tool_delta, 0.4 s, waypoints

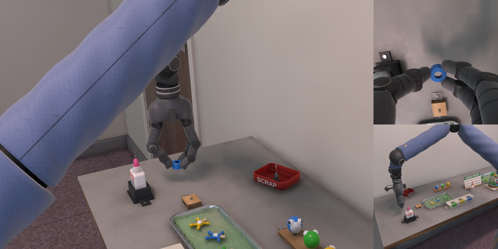R -79 571 1237, 0 100 0, 99 0 16, 15, tips 0 -18 175, 15 18 177, -15 20 177. Camera 638, -3 36 93, 100 9 0

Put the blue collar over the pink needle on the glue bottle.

R494484420500500500486t500524489i500481493m500480492
